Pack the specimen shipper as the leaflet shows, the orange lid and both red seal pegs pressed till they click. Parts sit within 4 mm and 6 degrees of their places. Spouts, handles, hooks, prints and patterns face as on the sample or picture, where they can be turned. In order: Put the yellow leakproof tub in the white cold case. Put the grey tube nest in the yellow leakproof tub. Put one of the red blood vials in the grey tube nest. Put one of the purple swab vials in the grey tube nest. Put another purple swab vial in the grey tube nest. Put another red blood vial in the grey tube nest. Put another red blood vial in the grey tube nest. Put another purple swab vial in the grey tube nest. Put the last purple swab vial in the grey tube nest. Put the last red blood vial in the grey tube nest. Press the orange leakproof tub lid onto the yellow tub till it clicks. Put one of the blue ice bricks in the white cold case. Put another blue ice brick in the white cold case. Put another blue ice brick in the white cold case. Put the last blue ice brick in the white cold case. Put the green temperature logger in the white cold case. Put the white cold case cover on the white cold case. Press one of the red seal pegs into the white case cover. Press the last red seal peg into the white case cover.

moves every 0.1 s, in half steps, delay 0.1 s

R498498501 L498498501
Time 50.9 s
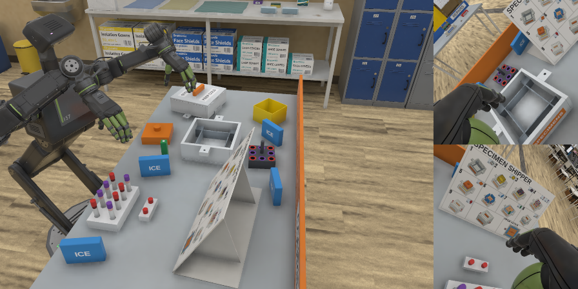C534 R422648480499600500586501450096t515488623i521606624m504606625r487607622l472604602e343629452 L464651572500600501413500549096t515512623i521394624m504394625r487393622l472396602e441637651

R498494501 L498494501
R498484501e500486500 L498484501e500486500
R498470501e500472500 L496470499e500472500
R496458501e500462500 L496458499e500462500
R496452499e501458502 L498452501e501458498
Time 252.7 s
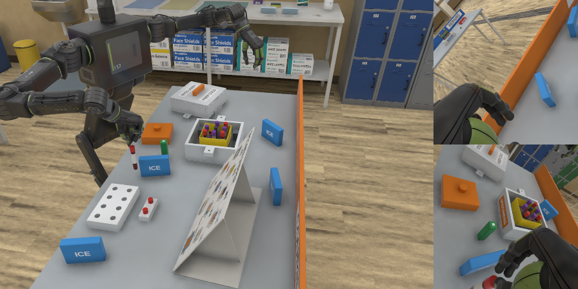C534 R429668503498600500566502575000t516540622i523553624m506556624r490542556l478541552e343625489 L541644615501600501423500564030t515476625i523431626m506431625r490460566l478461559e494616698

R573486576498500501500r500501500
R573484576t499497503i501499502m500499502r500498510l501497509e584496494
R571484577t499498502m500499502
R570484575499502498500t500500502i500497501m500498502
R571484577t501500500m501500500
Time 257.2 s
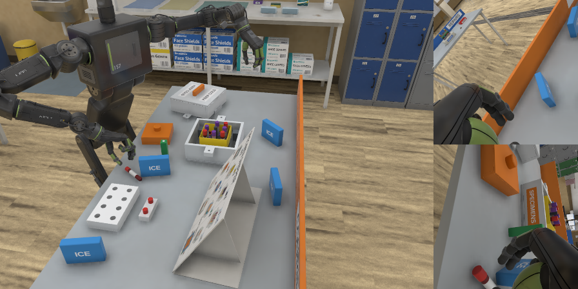C534 R412704520534588466571500571031t515523624i523570625m507570626r490540566l479539560e317624500 L541644615501600501423500564030t515476625i523431626m506431625r490460566l478461559e494616698

R500528500500502500500
R499536502
R499534502
R498526501t500504500i500496500m500495500
R498514501t500505500m500494500
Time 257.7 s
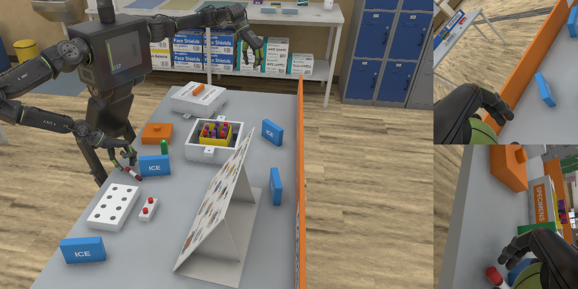C534 R412712520534588466571500570031t515523624i523570625m507570626r490540566l479539560e319628499 L541644615501600501423500564030t515476625i523431626m506431625r490460566l478461559e494616698

R498508501i500495500m500494500
Rt500504500i500495500m500494500
Rt500504500i500496500m500494500
Rt500504500i500495500m500494500
Rt500504500i500495500m500494500
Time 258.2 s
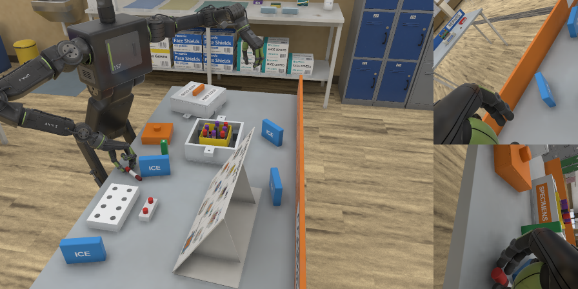C534 R412714520534587466571499570017t515530624i523563625m507561626r490540566l479539560e320630499 L541644615501600501423500564030t515476625i523431626m506431625r490460566l478461559e494616698

Rt500502500i500495500m500499499
Rt500501500i500498500m500498499
Rt500506498i500498499m499497498l500500499
Rt501510497i500497498m499494498r500500497l500500497
Rt501513496i499495498m499494498
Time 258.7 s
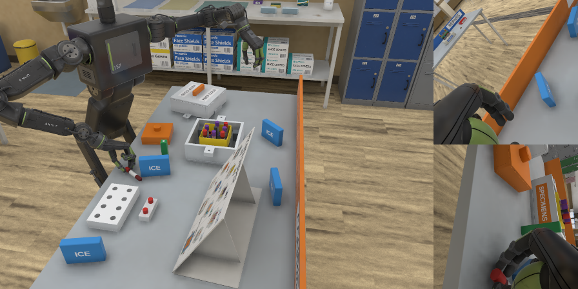C534 R413714520534587466571499570013t515531625i523560626m507557625r490540566l479539560e320630499 L541644615501600501423500564030t515476625i523431626m506431625r490460566l478461559e494616698

R496494499t501511497r500500497l501500497
R496484499i499494498r500500497l501501498
R495468497t501509498i500495499l501501498
R494454495t501507498i500496499m500496498r500500497l500500498
R491440492502504501500r500500497l500500498
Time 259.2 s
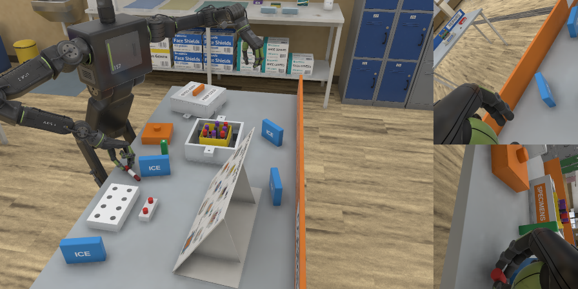C534 R412711520534588466571500570011t515532624i523560625m506557626r490540561l479540555e319628499 L541644615501600501423500564030t515476625i523431626m506431625r490460566l478461559e494616698

R490430488508506506500l500500498
R492432488514510512500r500501498l500501498
R497442490520514519500
R498454488525516520500
R500460485527516519500t500508498r499501499l500501499
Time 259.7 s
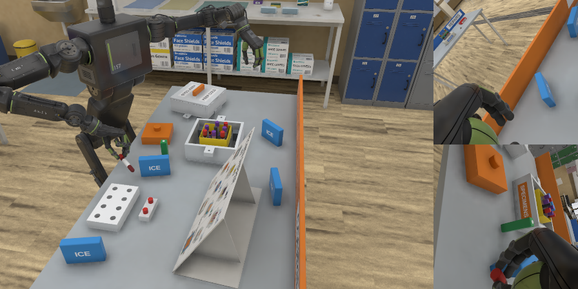C534 R410695517524593472577500564011t515532624i524560625m506557625r490541558l479541552e314619502 L541644615501600501423500564030t515476625i523431626m506431625r490460566l478461559e494616698

R501466481527516519500
R502472479527516519500
R503476474526516517500r500502499
R501478475528516517500
R500480473528516517500
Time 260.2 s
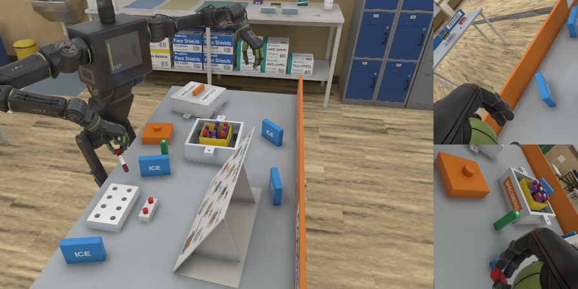C534 R410687512504600493585500552011t515532624i524559625m506557625r490542557l478542552e316620500 L541644615501600501423500564030t515476625i523431626m506431625r490460566l478461559e494616698

R500482471527516515500
R500486471527516515500
R499488469529516514500
R499488469529516512500
R499488469528516510500e517500489
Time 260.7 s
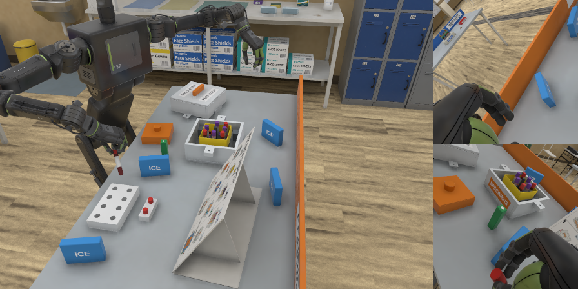C534 R410683505490597520592501539011t515532624i524559625m506557625r490543556l478542551e321622497 L541644615501600501423500564030t515476625i523431626m506431625r490460566l478461559e494616698

R499492469528516510500e520504490
R499494467530516510500e522508489
R497498468532516509500e521516492
R498498465529516508500e521516492
R498500465529516508500e522514491
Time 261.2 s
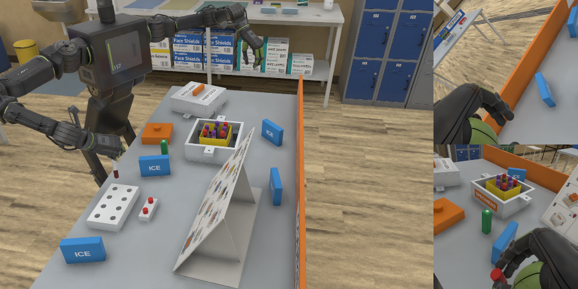C534 R410681497487587548597501525011t515532624i524559625m506557625r490543556l478542551e326624494 L541644615501600501423500564030t515476625i523431626m506431625r490460566l478461559e494616698

R498502465531516507500
R497504468531516505500
R496508466530516503500
R496508466530516503500
R497510468530516503500
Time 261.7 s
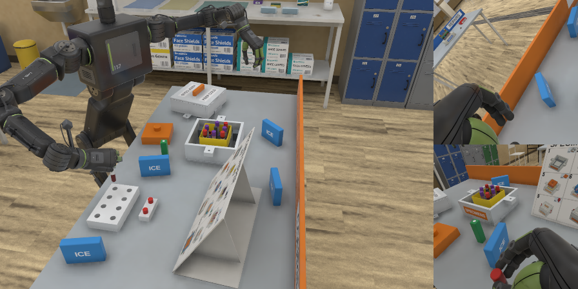C534 R409682489491569572599502510011t515532624i524559625m506557625r490543556l478542551e333629492 L541644615501600501423500564030t515476625i523431626m506431625r490460566l478461559e494616698

R496510474526514503500
R496510478521510500500
R498506486515506500500
R498504492508504500500
Re504510501
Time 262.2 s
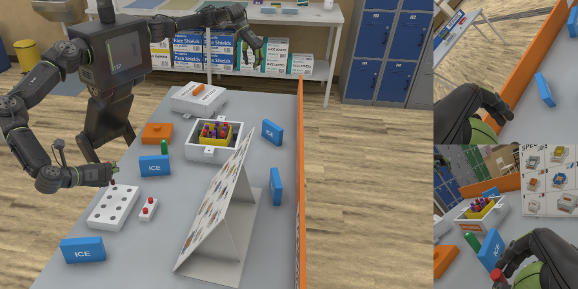C534 R409684482499551586600502500011t515532624i524559625m506557625r490543556l478542551e339635491 L541644615501600501423500564030t515476625i523431626m506431625r490460566l478461559e494616698

hold
R499498502500500500500
hold
R500498500
hold
R501500502498500501500
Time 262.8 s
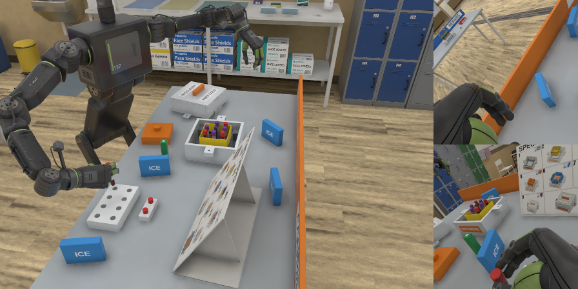C534 R409684482500549587600502499011t515532624i524559625m506557625r490543556l478542551e340636491 L541644615501600501423500564030t515476625i523431626m506431625r490460566l478461559e494616698

R502500501494500500500
R504502501492500500500
R502500501494500500500
R503500503496500499500
hold
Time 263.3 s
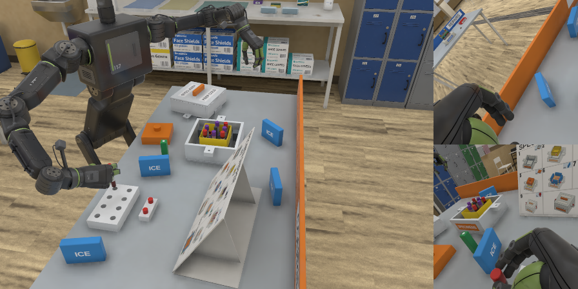C534 R410685481500553585600502499011t515532624i524559625m506557625r490543556l478542551e339635491 L541644615501600501423500564030t515476625i523431626m506431625r490460566l478461559e494616698

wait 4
R497498503
hold
hold
hold
R498506501498500501500
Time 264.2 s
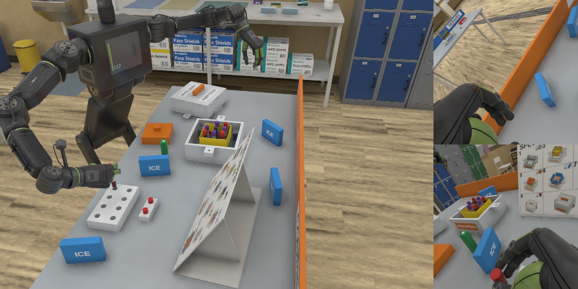C534 R410685482500554584600502499011t515532624i524559625m506557625r490543556l478542551e339635491 L541644615501600501423500564030t515476625i523431626m506431625r490460566l478461559e494616698

R498514501
R498520501
R500522500
R501524502
R499526502
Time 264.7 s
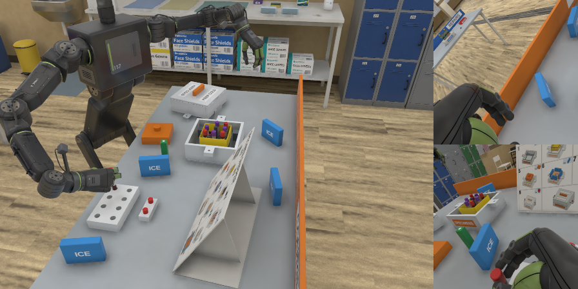C534 R410690481500554584600502499011t515532624i524559625m506557625r490543556l478542551e340637492 L541644615501600501423500564030t515476625i523431626m506431625r490460566l478461559e494616698

R499522502
R498516501e507518504
R498508501e504516505
hold
hold
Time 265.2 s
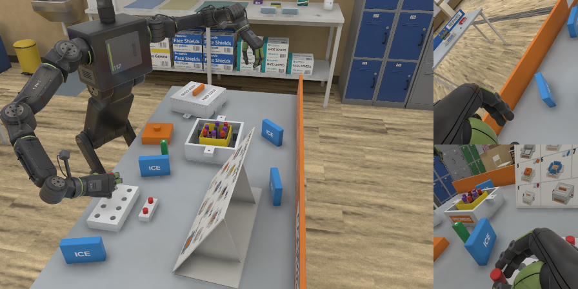C534 R410695482500554584600502499011t515532624i524559625m506557625r490543556l478542551e342641492 L541644615501600501423500564030t515476625i523431626m506431625r490460566l478461559e494616698

R499500502t501506498m500498499
Rt500502500i500499500m500499500
Rt500499500i500501500m500501500
R498496501t500497500i500503500m500503500
R498490501t500495500i500505500m500506500
R499478502t500499500i500502500r500499502l500499501
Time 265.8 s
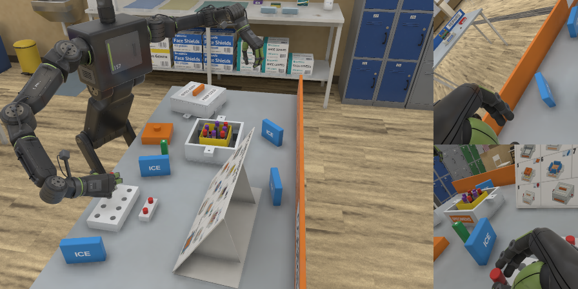C534 R410695482500554584600502499015t515530624i524562625m506559625r490543556l478542551e342641492 L541644615501600501423500564030t515476625i523431626m506431625r490460566l478461559e494616698

R499462502498500499500t500494500i500507500m500510500r500498503
R499448502496496499500t500496500r500497505l501498505
R501444502487490500500r500499506l500500504
R501450504479482500500l500499503
R502464506474478497500r500500504l500500502
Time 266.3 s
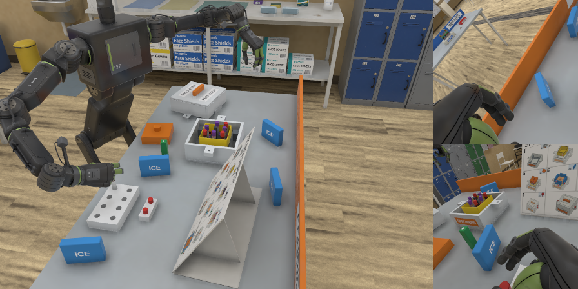C534 R410684481496560580600502504030t515524624i524569625m506569625r490540563l478540556e339636492 L541644615501600501423500564030t515476625i523431626m506431625r490460566l478461559e494616698

R500478506474476495500
R500486506474476495500l501500502
R500492506474476495500r500500501
R500496508473476493500
R498498509474476491500l500500501
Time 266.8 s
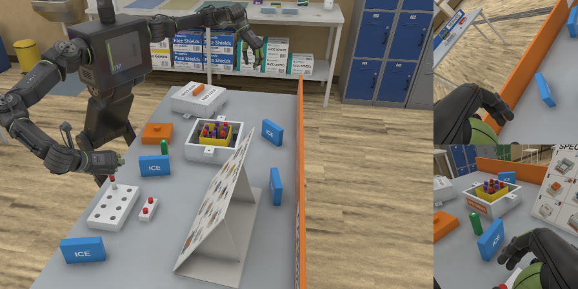C534 R410681482483578560597502525031t515524624i524569625m506570626r490540566l479540558e339632491 L541644615501600501423500564030t515476625i523431626m506431625r490460566l478461559e494616698

R498500507474476491500
R498504507474476491500l500499501
R498506509476476488500e494488500
R498506509475476487500
R498504507477476486500
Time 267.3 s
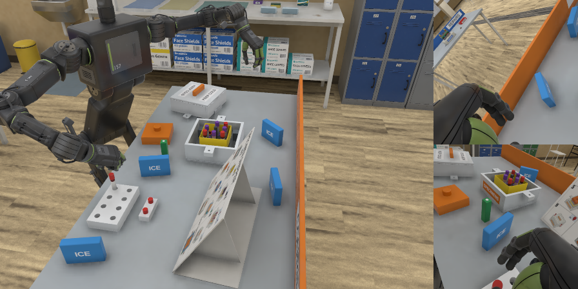C534 R410682483480591536589501546031t515524624i524569625m506570626r490540566l479539560e338630491 L541644615501600501423500564030t515476625i523431626m506431625r490460566l478461559e494616698

R496506507477476486500
R496506507478476483500
R495506506478476483500
R495506506480478483500
R495506506482478482500
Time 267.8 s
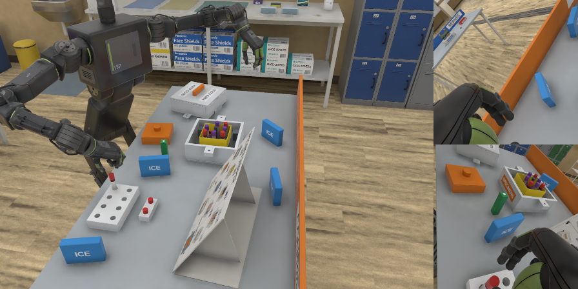C534 R410685483488599512576501565031t515524624i524569625m506570626r490540566l479539560e334629492 L541644615501600501423500564030t515476625i523431626m506431625r490460566l478461559e494616698

R495506506485482486500
R495504506488486489500
R497500503493490492500
R498500501496494495500
hold
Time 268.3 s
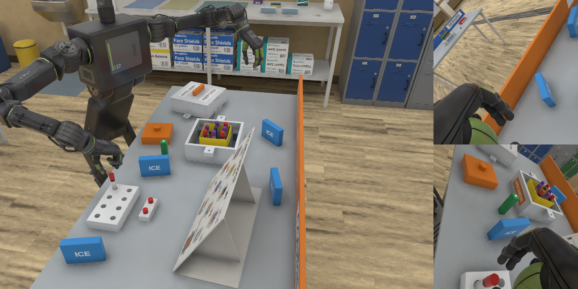C534 R410686484498600501567501575031t515524624i524569625m506570626r490540566l479539560e330628493 L541644615501600501423500564030t515476625i523431626m506431625r490460566l478461559e494616698

hold
hold
R499504502
R496512501
R496522501
R498528501
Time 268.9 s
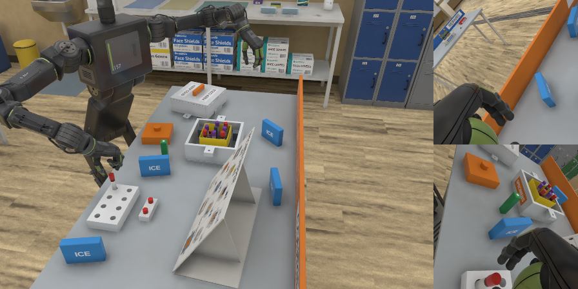C534 R409688484498600501566501575031t515524624i524569625m506570626r490540566l479539560e330628493 L541644615501600501423500564030t515476625i523431626m506431625r490460566l478461559e494616698

R498524501
R498516501t500505500i500495500m500495500
R498508501
R498504501t500505500i500494500m500494500
R498502501t500504500i500494500m500494500
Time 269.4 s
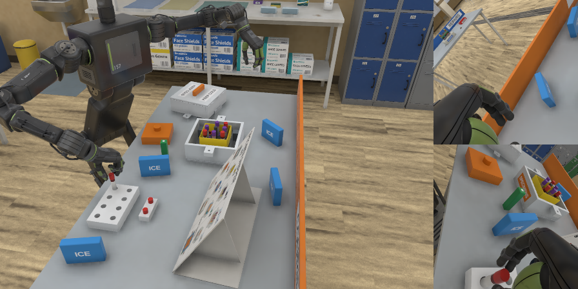C534 R409694483498600501566501575022t515528624i524565626m506565626r490540566l479539560e331630493 L541644615501600501423500564030t515476625i523431626m506431625r490460566l478461559e494616698

Rt500504500i500494500m500494500
Rt500504500i500494500m500494500
Rt500504500i500494500m500494500
Rt499500500m500499500
Rt500505499i499498499m500498499
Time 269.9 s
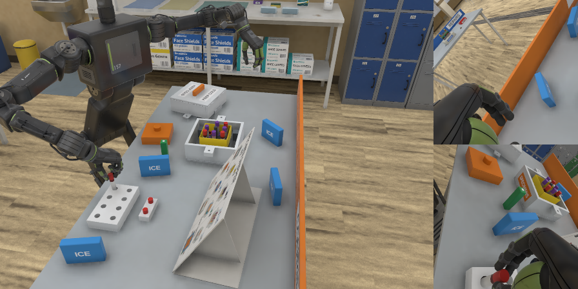C534 R409694483498600501566500575012t515531625i524558626m506558626r490540566l479539560e331630493 L541644615501600501423500564030t515476625i523431626m506431625r490460566l478461559e494616698

Rt501510497i499497498m500497497r500500497l501501498
Rt502514496i498496498m500495497
Rr500500497l501500497
R499492502i499493498m500494498r500500497l500500497
R499484502r500500497
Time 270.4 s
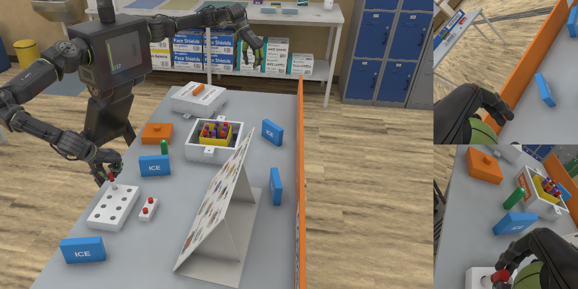C534 R409694483498600501566501575010t515533624i524558626m506558625r490540563l479539557e331630493 L541644615501600501423500564030t515476625i523431626m506431625r490460566l478461559e494616698

R500474500r500500497l500500498
R498468501r500500497l501501498
R498472501
R498480501r500501497l500501498
hold
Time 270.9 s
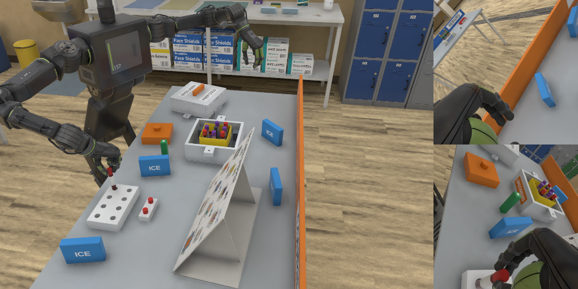C534 R409688483498600501566501575010t515533624i525557626m507558626r490540559l479540553e330628493 L541644615501600501423500564030t515476625i523431626m506431625r490460566l478461559e494616698

hold
Rr499501499l500501499
hold
R499496502
R499490502r500501499l500500499
R499478502
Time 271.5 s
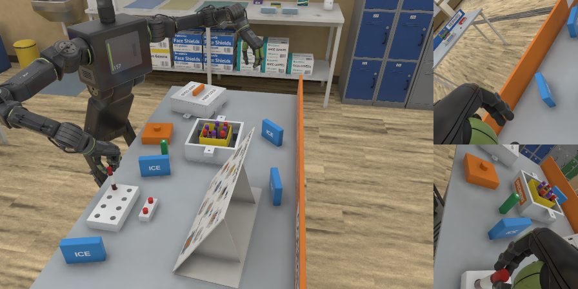C534 R409687484498600501566501575010t515533624i525557626m507558625r490542557l478542552e330628493 L541644615501600501423500564030t515476625i523431626m506431625r490460566l478461559e494616698

R504462505
R512448513
R528442531
R546440549
R558450562e537496485
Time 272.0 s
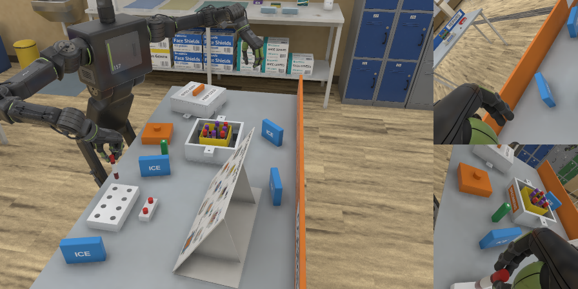C534 R414675488499600501566501575010t515533624i525557626m507558625r490542556l478541551e331627493 L541644615501600501423500564030t515476625i523431626m506431625r490460566l478461559e494616698

R567460572
R572470574
R573478576
R573484576
R573484576
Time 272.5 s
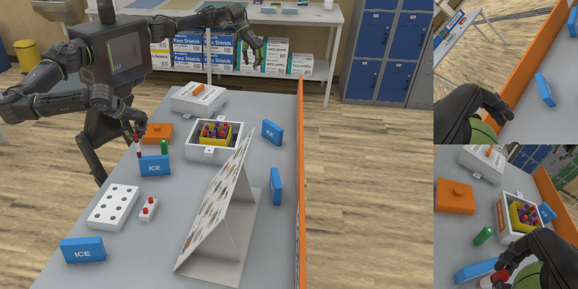C534 R433667506498600500567501575010t515533624i525557626m507558625r490542556l478541551e344628489 L541644615501600501423500564030t515476625i523431626m506431625r490460566l478461559e494617698

R573484576500500500500
R573486576
R573486576500502500500e590496502
R573484576
R573484576
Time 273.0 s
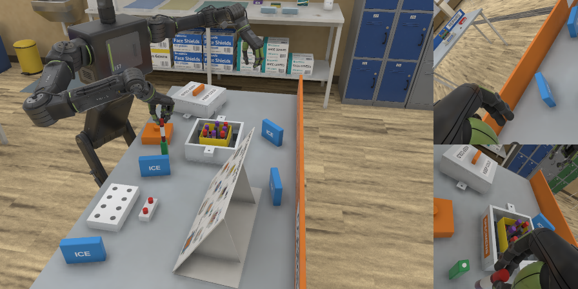C534 R453663527498600500567501574010t515533624i525557626m507558625r490542556l478541551e367630487 L541644615501600501423500564030t515476625i523431626m506431625r490460566l478461559e494616698

R570486575
R572484574
R572484574
R572488574
R570492575e587488545 L496496499
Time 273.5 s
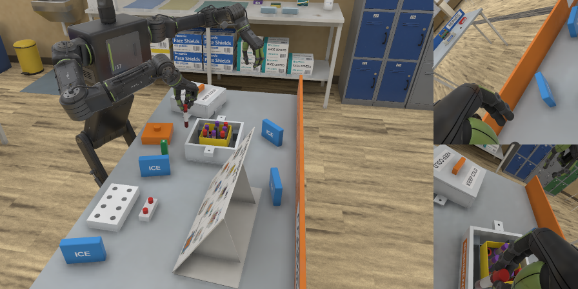C534 R474660547498600500567501574010t515533624i525557626m507558625r490542556l478541551e393628493 L541644615501600501423500564030t515476625i523431626m506431625r490460566l478461559e494616698

R570502575e584490552
R567516572e577500556
R555542559e559514549
R537562541e539528539
R518568520
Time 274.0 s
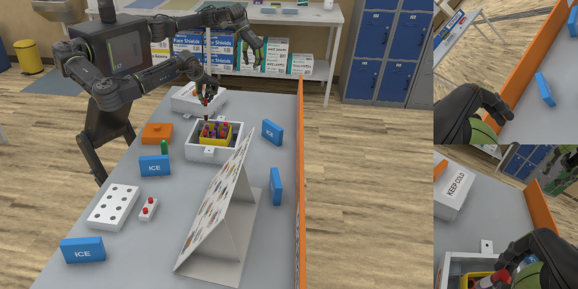C534 R492666565498600500567502574010t515533624i525557626m507558625r490542556l478541551e413627507 L541644615501600501423500564030t515476625i523431626m506431625r490460566l478461559e494616698

R504560505
R495544497
R495526497
hold
R498502501
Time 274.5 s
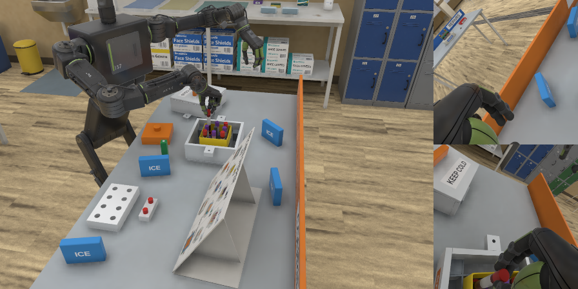C534 R493678567498600500567501574010t515533624i525557626m507558625r490542556l478541551e415635510 L541644615501600501423500564030t515476625i523431626m506431625r490460566l478461559e494616698

hold
Rt502512497m499494498r500501500
hold
hold
R495496497
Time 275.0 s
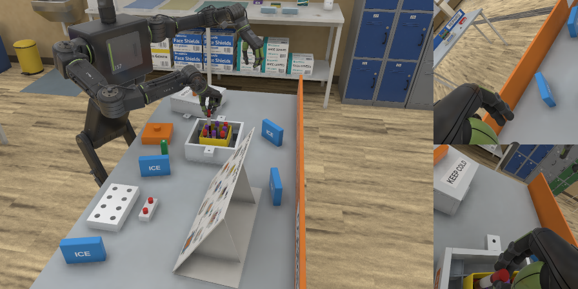C534 R493678567498600500567501574010t516533625i525557626m506557626r490543556l478541551e415635510 L541644615501600501423500564030t515476625i523431626m506431625r490460566l478461559e494616698

hold
hold
hold
R498502499498500501500
R498506499
R496510501
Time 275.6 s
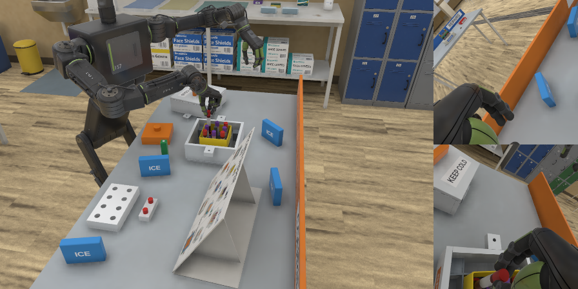C534 R493679567498600500567502574009t516533625i525558626m506557626r490543556l478541551e415635509 L541644615501600501423500564030t515476625i523431626m506431625r490460566l478461559e494616698

R496512501
R498512499
R498510499
hold
hold
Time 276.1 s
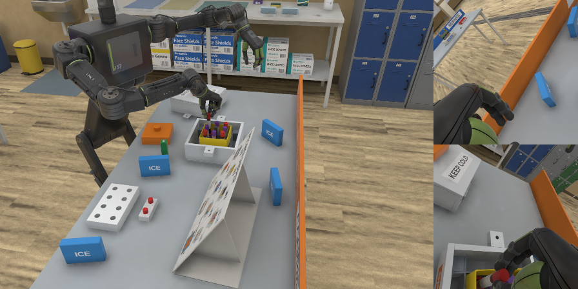C534 R493682567498600499567502574009t516533625i525558626m506557626r490543556l478541551e414637510 L541644615501600501423500564030t515476625i523431626m506431625r490460566l478461559e494616698

hold
R496504499
R496510499
R498520499
R498526501
R498526501
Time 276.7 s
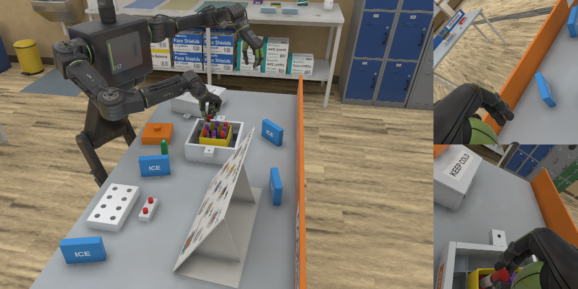C534 R493685567498600499567502574009t516533625i525558626m506557626r490543556l478541551e414638510 L541644615501600501423500564030t515476625i523431626m506431625r490460566l478461559e494616698

R498522501
R496518501
R496512499
hold
hold
